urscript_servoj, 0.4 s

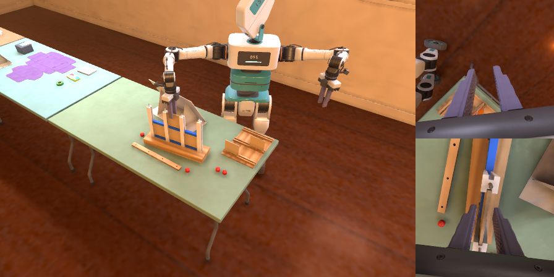R joints 105 66 -102 76 96 -93 -58, 491 -481 271, 0 0 -100, -93 36 0, 30. L joints 117 69 -98 97 102 -105 -38, 430 399 362, 0 0 -100, 92 40 0, 32. Torso joints 397. Base. Camera 1883 -180 1334, -75 -5 -66, -7 100 1
servoj([1.8282, 1.1441, -1.7842, 1.3347, 1.6689, -1.6158, -1.0159]) # right
rq_move(196) # right
servoj([2.0371, 1.1983, -1.7160, 1.6901, 1.7779, -1.8374, -0.6546]) # left
rq_move(192) # left
set_torso([0.397])
set_base([0.000, 0.000, 0.0000])

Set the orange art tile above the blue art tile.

servoj([1.9175, 1.1081, -1.7210, 1.2865, 1.6741, -1.7676, -1.0206]) # right
set_base([0.000, 0.000, -0.0003])
